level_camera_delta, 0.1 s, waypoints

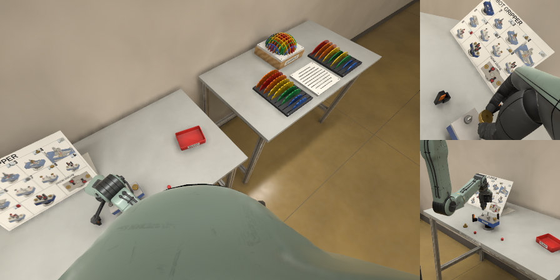R -426 834 242, 0 100 0, -90 0 44, 11, tips 20 36 148, 21 77 150, 8 54 77, -13 51 69. Base. Camera 988, 0 85 53, 100 0 0

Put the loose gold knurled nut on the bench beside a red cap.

R559494541500499499489t501512497i502488497m500500500r500500500 B500500500
